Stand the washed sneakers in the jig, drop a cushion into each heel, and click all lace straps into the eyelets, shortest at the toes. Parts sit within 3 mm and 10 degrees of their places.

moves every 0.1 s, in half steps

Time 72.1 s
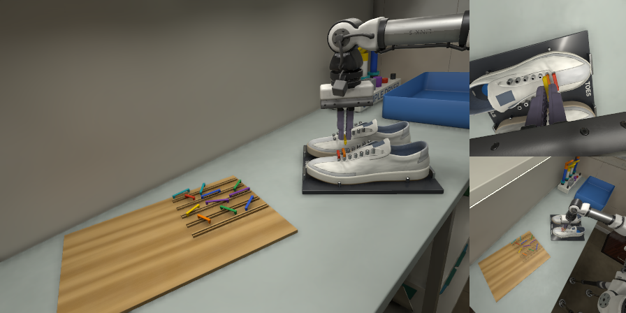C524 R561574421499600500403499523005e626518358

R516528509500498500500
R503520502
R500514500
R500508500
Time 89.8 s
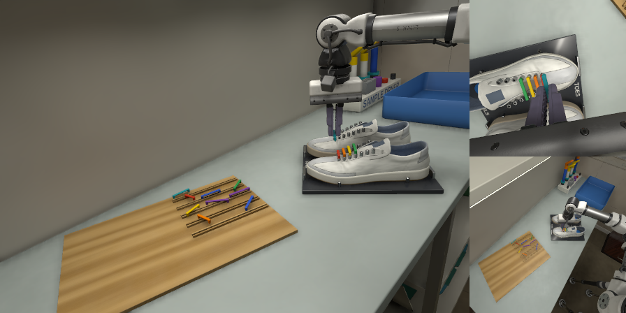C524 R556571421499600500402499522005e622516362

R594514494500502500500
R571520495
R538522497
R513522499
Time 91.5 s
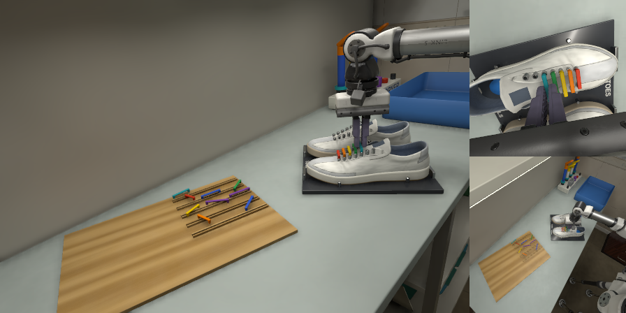C524 R569580420501600499403501522005e629521354

R500516500
hold
R500514500
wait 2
R500508500
R500502500500500500510
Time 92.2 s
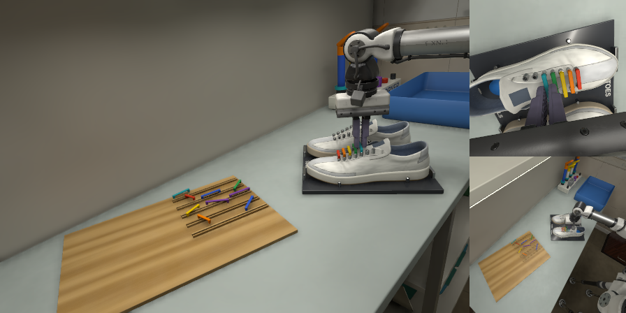C524 R569580420500600499403501522005e629521354

R500500500500500500508
hold
hold
R500498500
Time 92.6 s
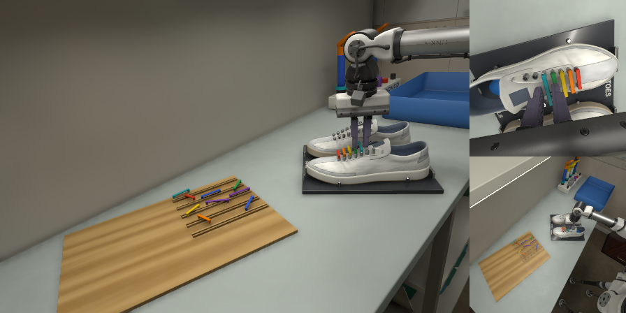C524 R569580420500600499403501522013e630521354

R500486500
R496474499
R478466500
R454466500500502500506
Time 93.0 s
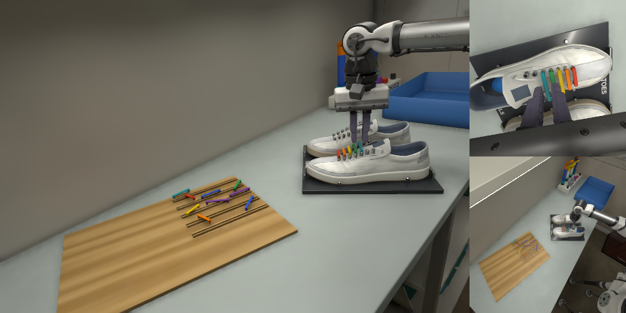C524 R567576420500600499403501522013e629518355

R423472498500508500500
R400480497500514500500
R389486496500522500500
R386490497499528502500
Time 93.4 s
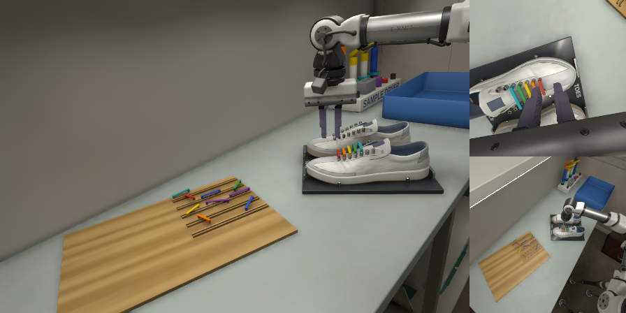C524 R551571420501600499404501530019e618515365

R386494497499532502500
R387496498499534502500
R387498498502536501500
R389500496502538501500
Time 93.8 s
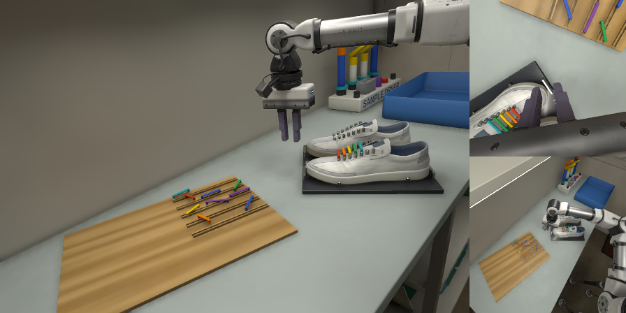C524 R524570419500600499416501554019e602512375

R387502495502538501500
R389506496501538503500
R387514498501538503500
R389520499500536500500
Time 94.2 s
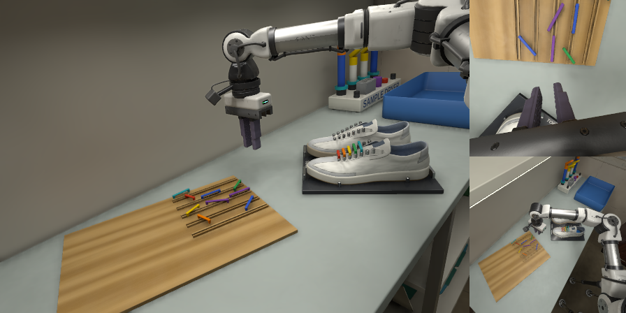C524 R500571419499600499435500576019e583512383

R390530497500532500500
R397542497502528501500
R412562498502524501500
R426576498502518501500
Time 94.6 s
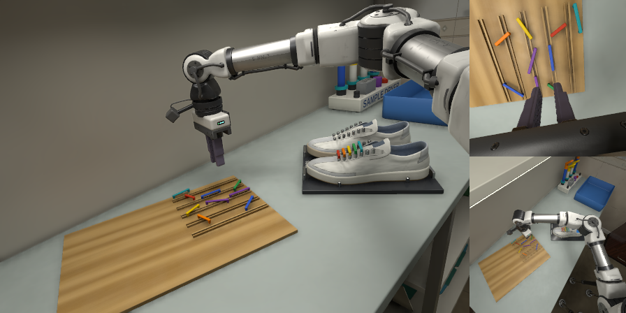C524 R481578418500600499450500587019e563516387

R455576498500510500500
R478564500
R494536501
hold
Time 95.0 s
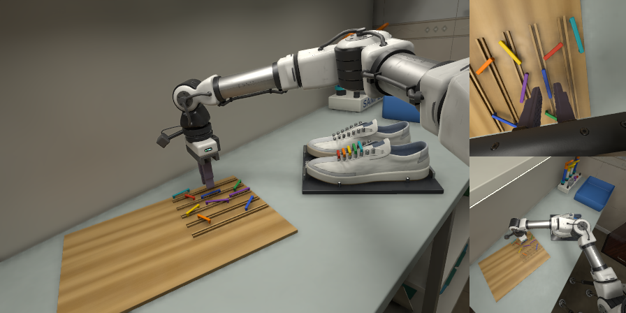C524 R472593418500600499456501590019e556523388

hold
hold
R500500500
hold
R500508500
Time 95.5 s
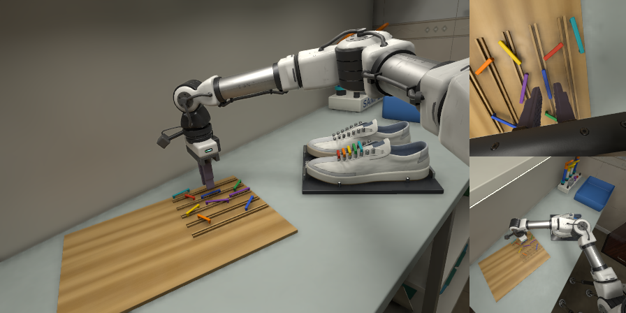C524 R472593418500600500456500590019e556523388

R503522499
R503530499
R502526501500502500500
R500518500
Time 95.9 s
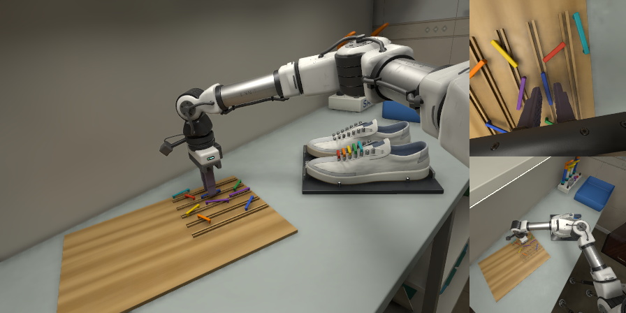C524 R472598418500600500457500590019e556526388

hold
hold
R500498500500500500481
hold
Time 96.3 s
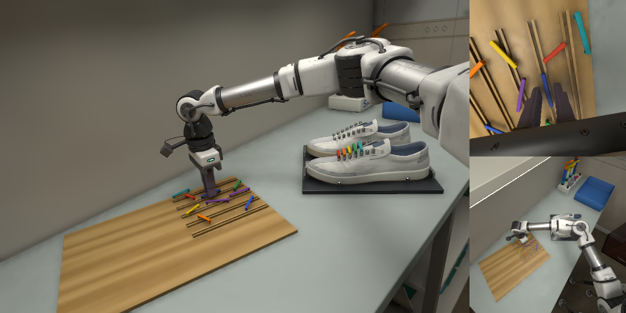C524 R472599418500600500457500590019e556526388

R500500500
hold
hold
hold
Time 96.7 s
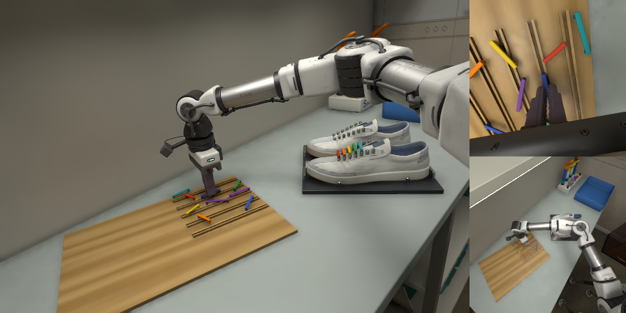C524 R472599418500600500457500590006e556526388

R500498500
R500486500
R503470499
R510442500500496500500
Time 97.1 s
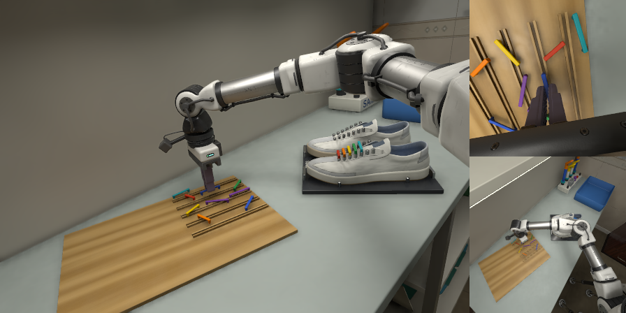C524 R473595418500600500457500590005e557524388

R522418500500492500500
R545410502500486500500
R569420502500480500500
R588436502500474500500
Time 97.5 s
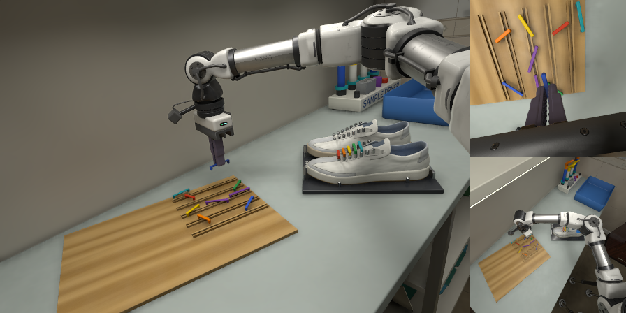C524 R484577418499600500446499584005e566515386

R598452502500472500500
R605468502498470499500
R610478503499468497500
R610486503501466498500
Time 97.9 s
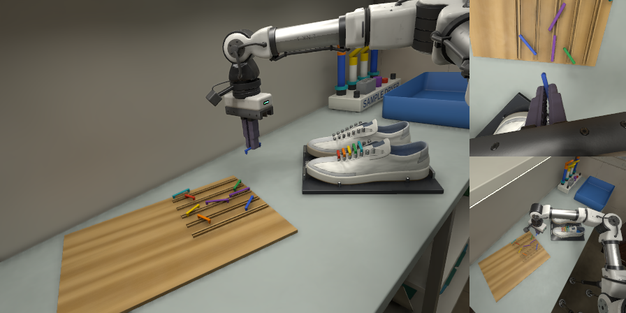C524 R506570419500600500428500570005e586511382

R611492501500466500500
R611498501498466499500
R613500502498466499500
R611502504500466500500
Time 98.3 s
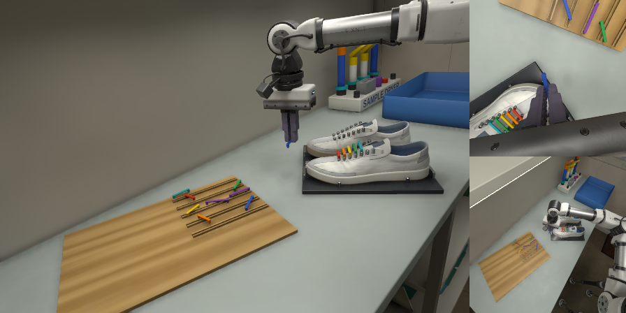C524 R530570419499600500413499549005e605512373

R613502502500468500500e577520451
R611502501501470498500e572518448
R611504501499474497500
R610504503498476499500
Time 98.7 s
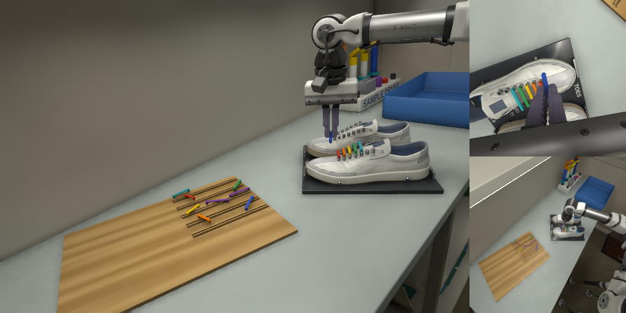C524 R554570419499600500405499530005e621515362

R608506502500480500500
R594510501500488500500
R569512502
R538518502
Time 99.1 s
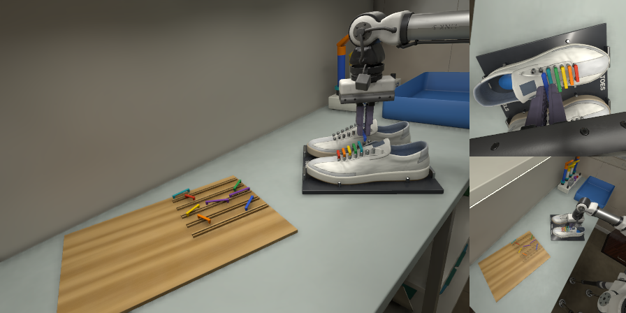C524 R571572419499600500403499523005e631518352

R512520501
R500518500
R500512500
R500506500500498500500
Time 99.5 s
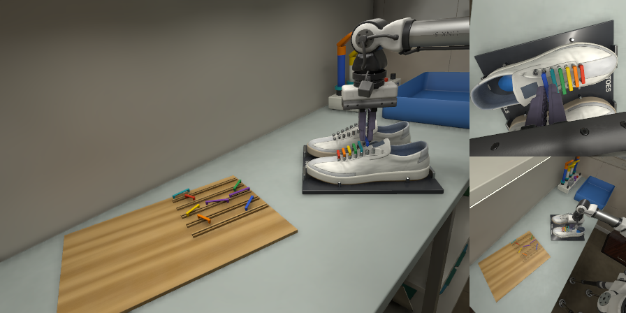C524 R572576419499600500403499523005e632519352

hold
hold
R500504500499502497500
R502510501
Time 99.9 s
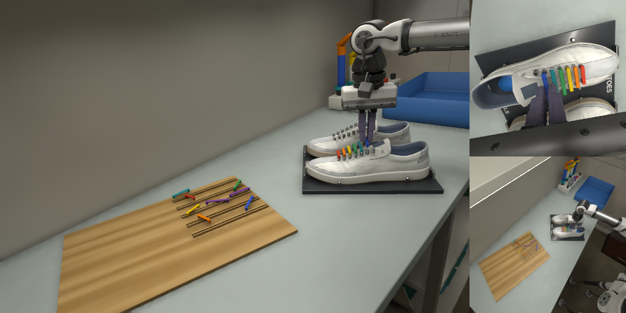C524 R572576419500600499403500523005e631519352

R501510503499500497500
R499510502
R500510500
R500512500
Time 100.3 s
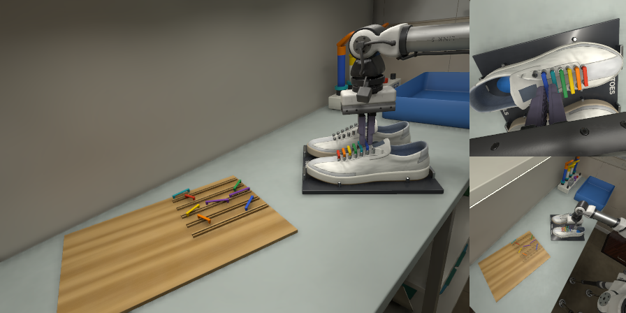C524 R572578420501600499403501522005e631520352

R500514500
R500518500
hold
hold
R500508500
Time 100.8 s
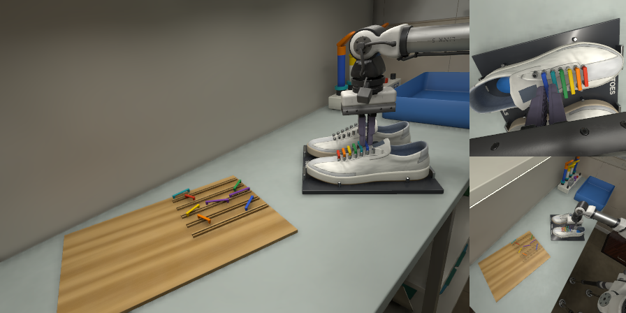C524 R572579420501600499403501522005e631520352

R500502500500500500510
R500502500500500500508
hold
hold
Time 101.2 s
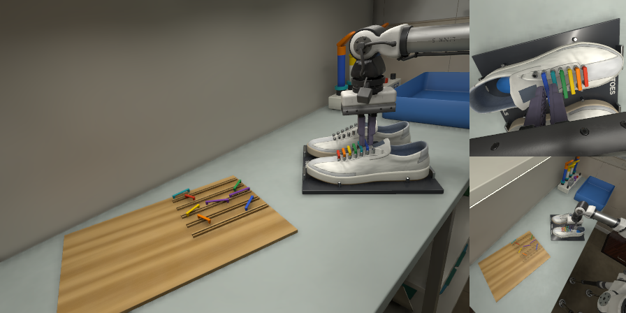C524 R572579420501600499403501522014e631520352

hold
hold
R500496500
R500486500
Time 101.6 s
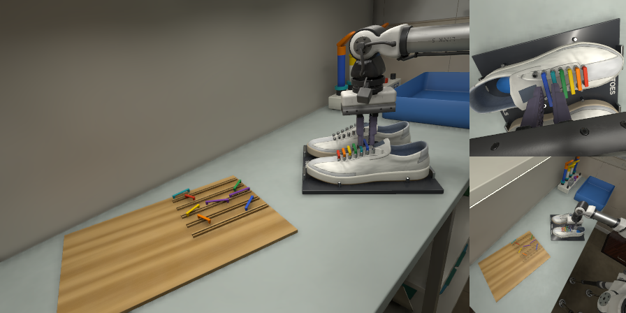C524 R572578420501600499403501522013e631520352

R496474499
R473468496
R446468494500502500506
R412476490500514500500
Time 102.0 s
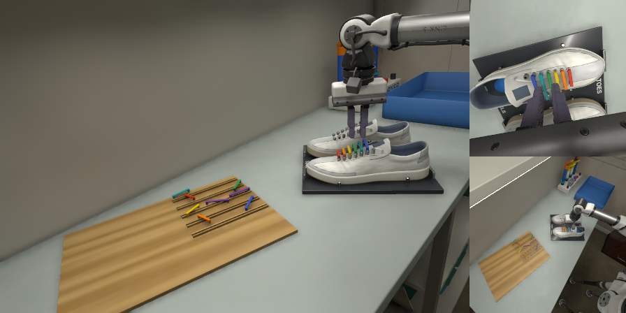C524 R564572419501600499403501524013e629517355

R387484488500530500500
R375490484499542502500
R375494484499550502500
R376496485499558502500
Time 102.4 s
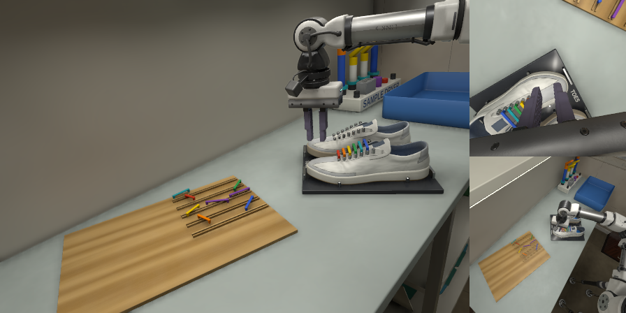C524 R538570416501600499416501554019e616513366

R375496484501562503500
R375500484502566501500
R376504485502566501500
R375508487501566503500
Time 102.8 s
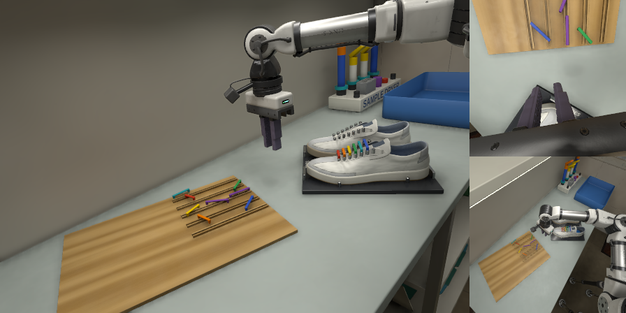C524 R515570413500600499444501583019e597510377

R376516485499564502500
R379526485499560502500
R384540486502554501500
R397562487502546501500
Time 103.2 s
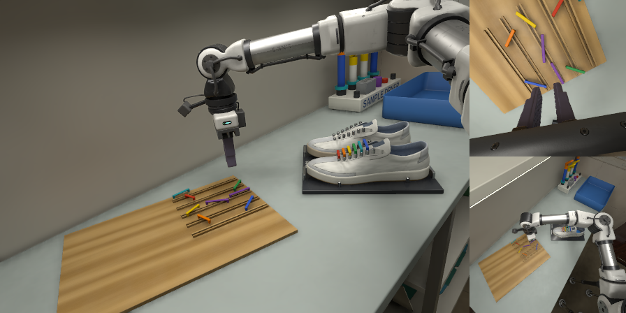C524 R487577410500600499489501599019e576510384

R415578490502536501500
R447580495502520501500
R475568497
R493540500
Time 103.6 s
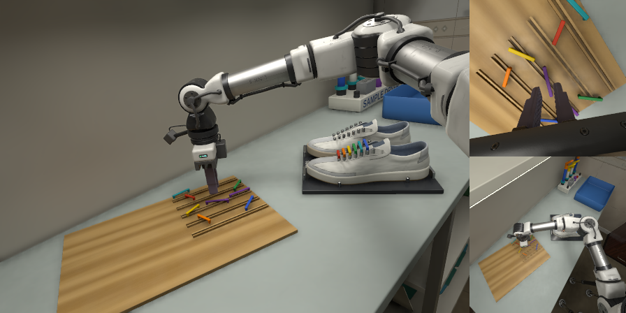C524 R477592408500600500502500600019e563518387

hold
R500500500500500500500
hold
R500502500
R502516501
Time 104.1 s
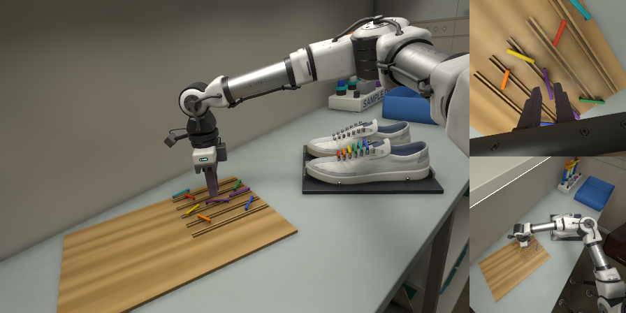C524 R477593408500600500502500600019e563519387

R504528501498502499500
R504530501
R503524499498500499481
R500512500
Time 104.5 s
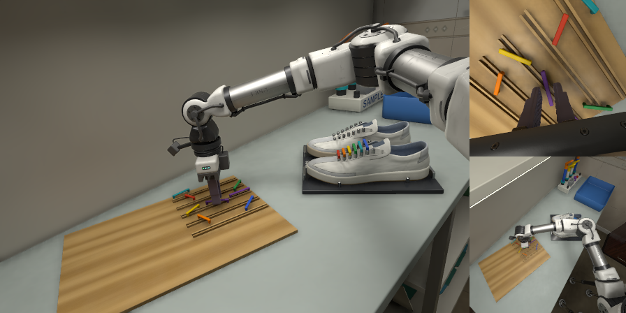C524 R477599409500600499503501600019e563522387

hold
hold
hold
hold
R500498500
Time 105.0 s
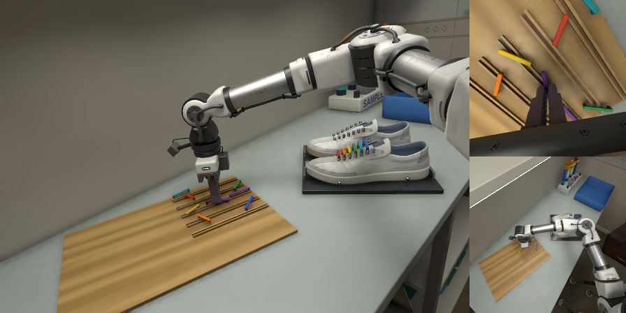C524 R477599409500600499503501600005e562522388

R500486500
R503470499
R513438502500494500500
R528412502500486500500
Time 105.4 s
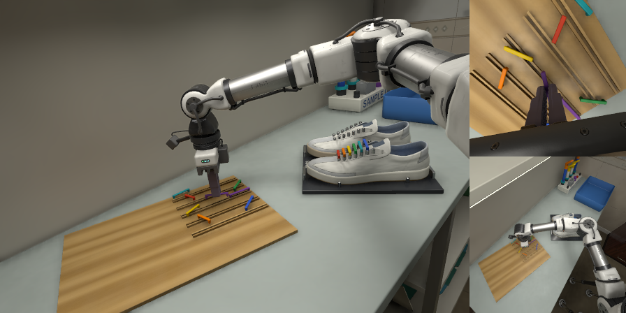C524 R478592409500600499501501600005e564518387

R554404506502474501500
R579416508500464500500
R601436511500456500500
R610456513501450498500
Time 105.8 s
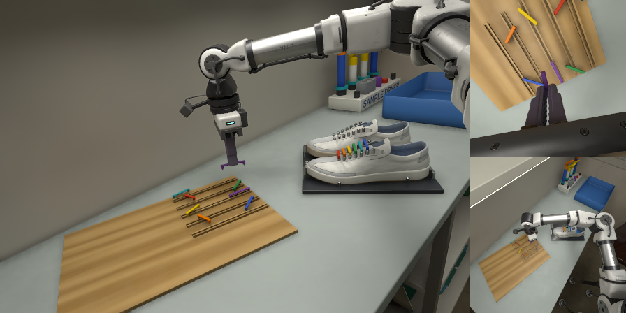C524 R493574410500600500476500597005e580509383

R617472513501446498500
R620480512498442499500
R625490513498440499500
R624496515500440500500
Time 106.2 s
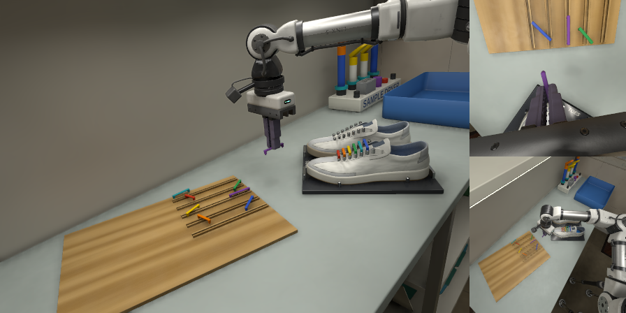C524 R519570413500600500439500579005e601509375

R622500513501442498500
R622502513501444498500
R622502513498446499500
R622502513498450499500
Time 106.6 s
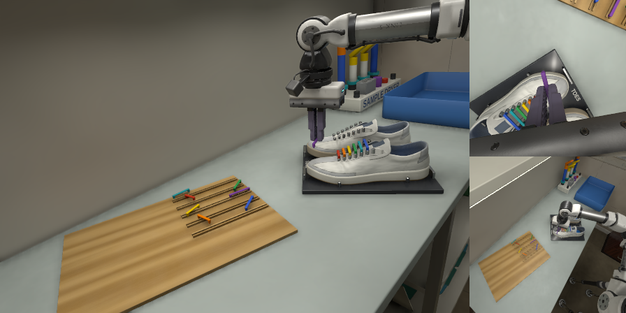C524 R545570416499600500412499548005e619513364

R623502512500456500500
R620504512501464498500
R601506511501478498500
R578508510499488497500
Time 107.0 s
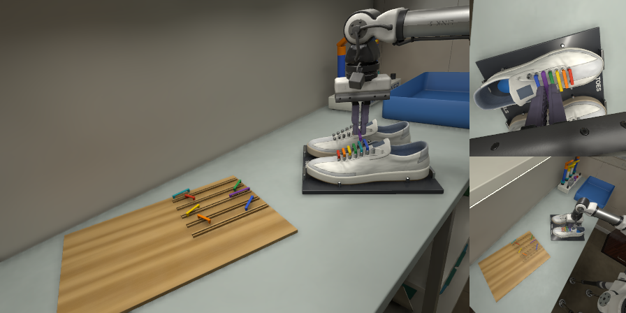C524 R569571418499600500403499524005e631516352

R543514505
R516518501
R500518500500500500500
R498512499
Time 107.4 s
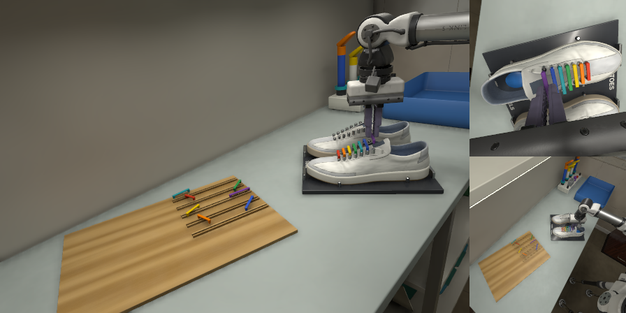C524 R575574419500600500402500522005e633517349

R498506499
R500502500
hold
hold
R501502503
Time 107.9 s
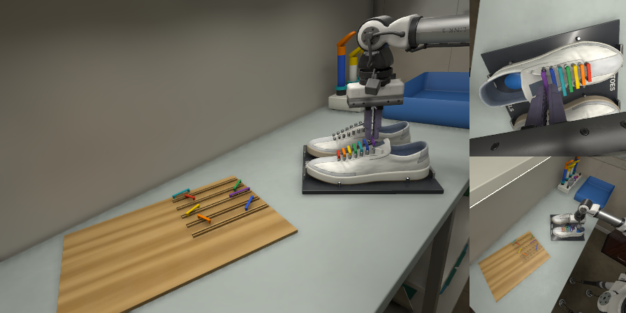C524 R575575419500600500402500522005e633518349

R502504504501500503500
R501506503
R500506500
R500508500
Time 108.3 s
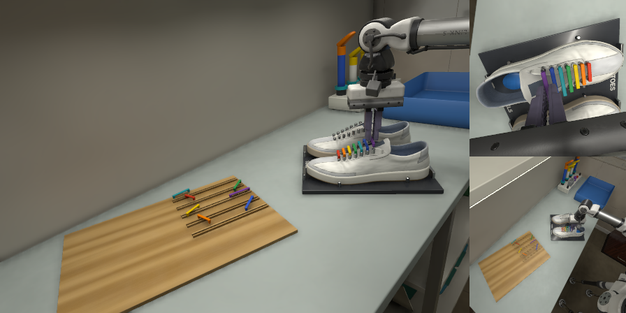C524 R575576419498600500402498522005e633519349

R500510500
R500510500
R500512500
R500514500
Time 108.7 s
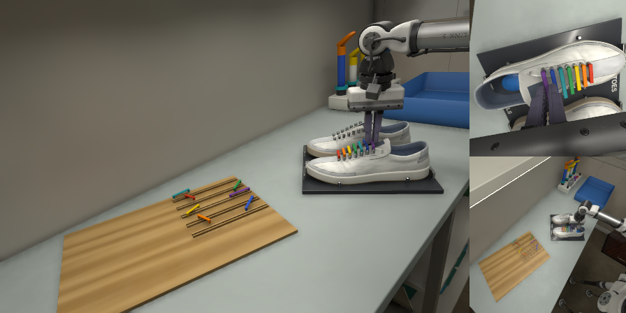C524 R575577419498600500402498522005e633520349

R500518500
hold
hold
R499510502
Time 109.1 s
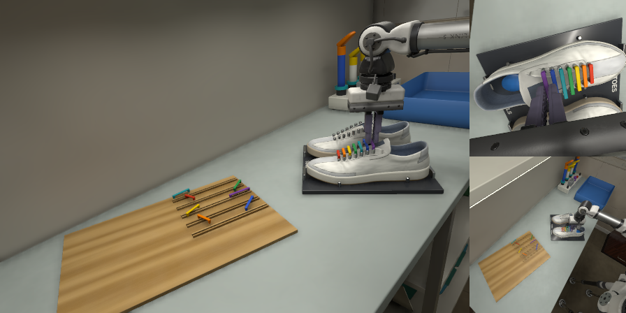C524 R575578419498600500402498522005e633520349

R499504502498500499510
R499502502498500499508
hold
hold
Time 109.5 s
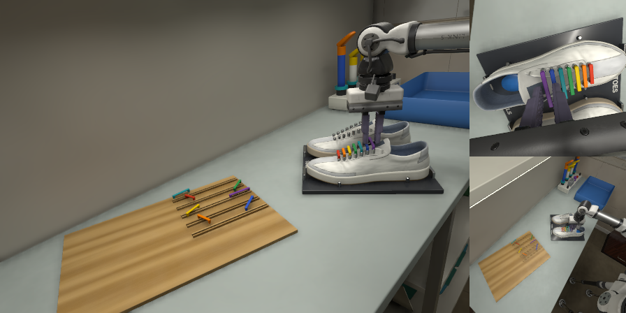C524 R575578419499600499402499522015e633520350

R501496498
R501486498
R497474501
R473470501
